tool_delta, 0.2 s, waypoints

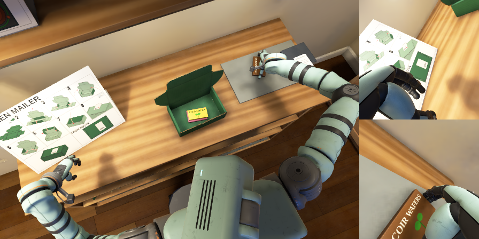R 349 991 606, -1 100 0, 13 0 99, 81, tips 13 -22 97, 18 100 98, 3 100 99. L -400 865 110, 0 100 0, -9 0 -100, 31, tips 13 -17 104, 18 -61 105, 3 -61 105. Base. Camera 1826, -3 94 33, 100 3 0

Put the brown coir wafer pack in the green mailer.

R500500500t500501501i500490506m500494504 L500500500501500502499t500500500i500501500m500501499 B500500500
